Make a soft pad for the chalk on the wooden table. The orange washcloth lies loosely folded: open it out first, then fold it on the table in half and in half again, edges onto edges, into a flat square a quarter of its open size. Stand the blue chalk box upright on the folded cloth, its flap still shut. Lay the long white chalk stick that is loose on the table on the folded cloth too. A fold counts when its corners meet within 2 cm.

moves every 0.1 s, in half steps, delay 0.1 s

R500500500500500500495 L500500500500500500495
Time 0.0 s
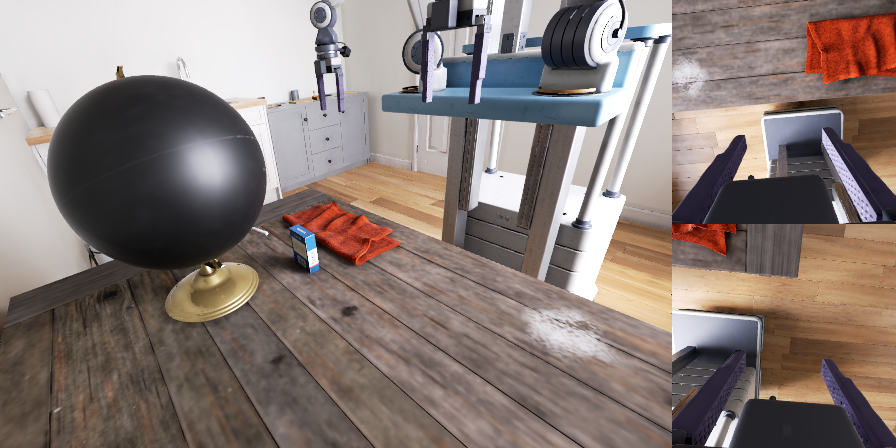C528 R493534517500600500437500578080e543418504 L546519398500600500437500578080e604417422

R495508487498490500500 L495512505500510500500
R489520468496476501493 L487530513500524498493
R481536443494460501500 L474552522499540496500
R475548424492446502492 L465572528499556494492
R472556410490436500500 L460584532501566494500
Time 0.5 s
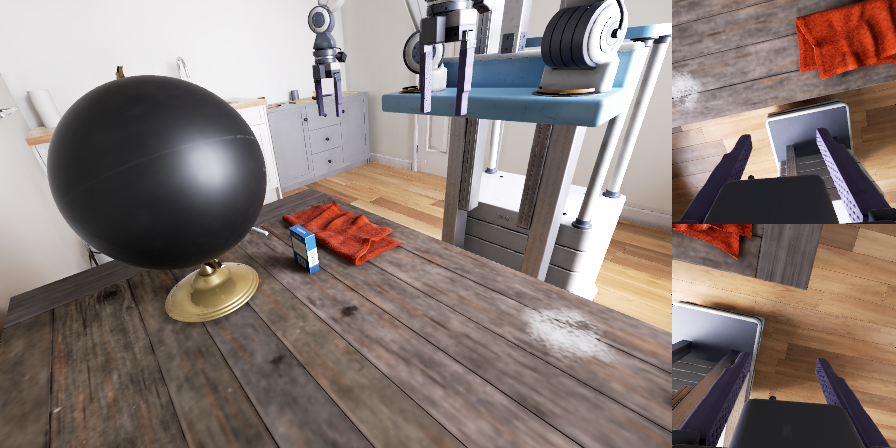C528 R490539509500600497422502563060e537419503 L542526401502600499455501589060e597419421

R470558404490430500492 L456588534501570494492
R468560403490430500500 L455588537501570494500
R468558403488430503493 L455590537499570494493
R468560403488430503500 L457590536499570494500
R468560403488430503492 L455590537499570494492
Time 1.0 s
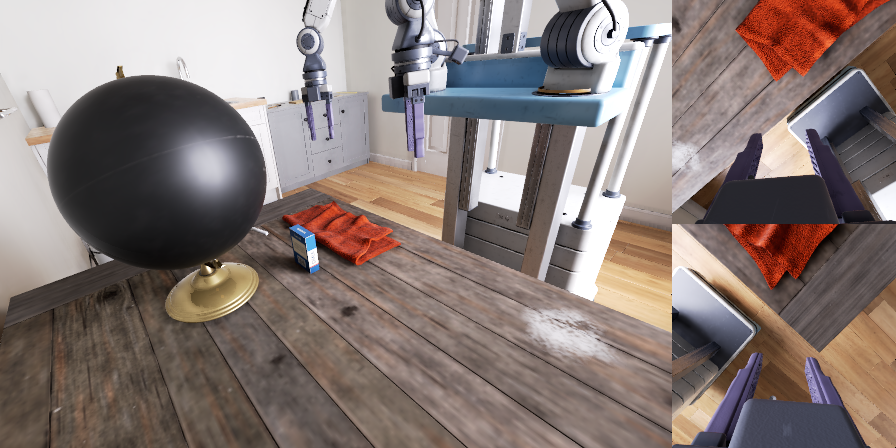C528 R483553487503599490401505513045e519427497 L532547409507600497508503600045e576428420

R470562404488430503500 L456590534499572494500
R471566408488430503494 L456594532501572494494
R473574416488430501500 L461596529501570494500
R477584425488430501497 L465602528501568494497
R480586439490438502500 L473596525499562494500
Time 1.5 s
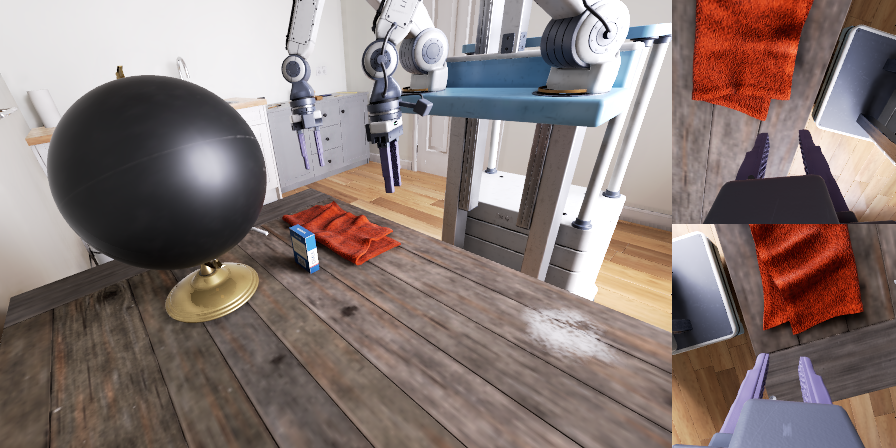C528 R477569467510598485409503460028e503440485 L523568416509599492559501580028e557443424

R486578454490448502500 L479582517499552496500
R491554471494464501500 L488556511500536498500
R495528487 L495528505
hold
hold
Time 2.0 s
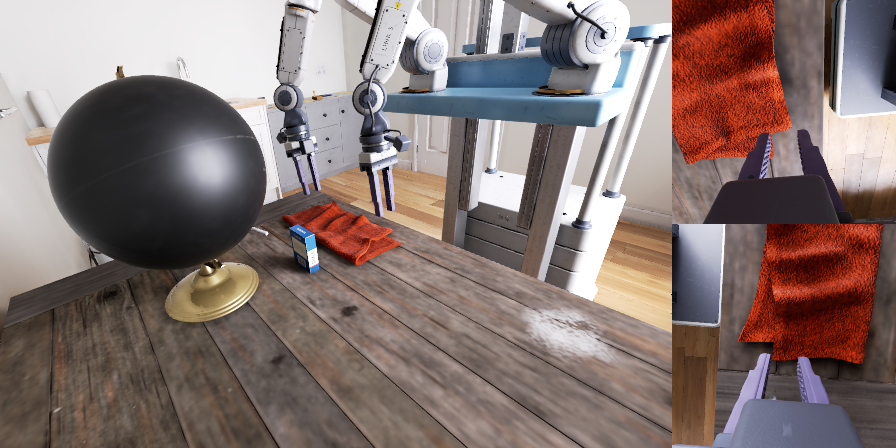C528 R475580461513598484422501438028e496450480 L520580419509599489578500563028e549452427

L500500500500500500500
hold
hold
R503516503 L502516500
R506532507 L504532499
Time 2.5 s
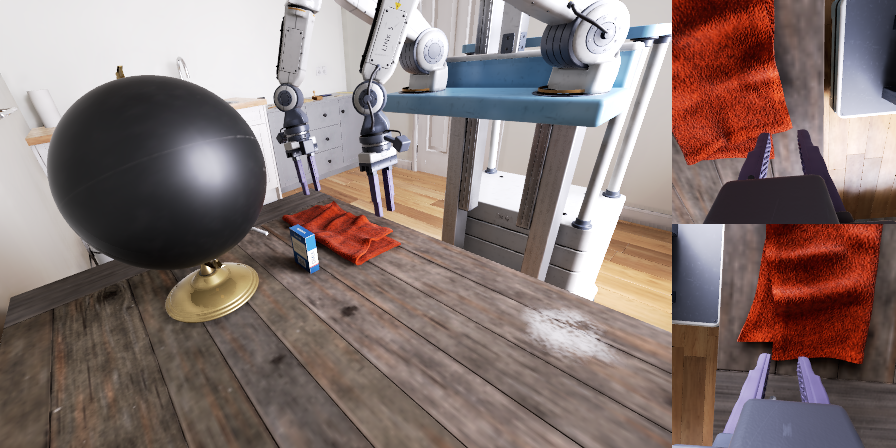C528 R475580461513598484422500438028e495451480 L520580419509599489578500562028e549453427

R506546509 L504544499
R504548507 L504546499
R501544504 L504544499
R500538502 L502538500
R502524500 L500524500
